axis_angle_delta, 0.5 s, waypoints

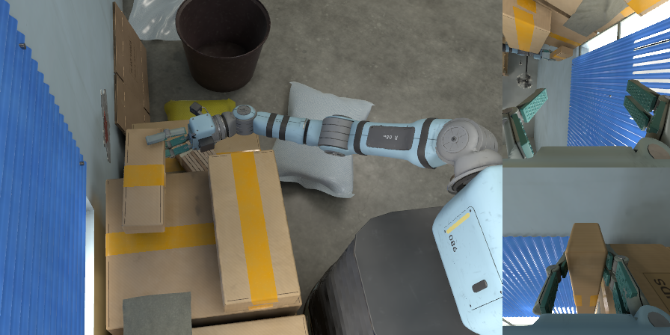R 651 -417 745, 97 22 0, 0 0 -100, 49. L 532 242 980, 54 -75 -38, 80 60 -6, 120. Camera 576 190 1773, -13 -45 -88, -99 14 7

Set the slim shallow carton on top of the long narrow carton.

right position: -0.4 0.0 6.0; rotation: 0.89 -0.45 -0.08 0.7; gripper: 4.1
left position: -0.1 0.0 0.1; rotation: 0.17 0.84 -0.52 0.1
